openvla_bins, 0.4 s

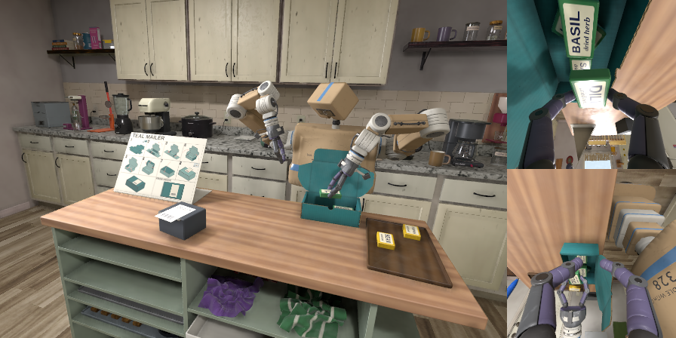R 122 -42 1141, 30 94 15, 31 -25 92, 25, tips 0 -21 146, 0 21 146. L 299 90 1049, -48 82 31, -18 25 -95, 43, tips 0 30 146, 0 -30 146. Base. Camera 468, 3 -96 -27

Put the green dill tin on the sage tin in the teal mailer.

128 128 128 128 128 128 52 128 128 128 128 128 128 112 132 149 128 149 134 57 128 128 128 128 128 128 128 128 128
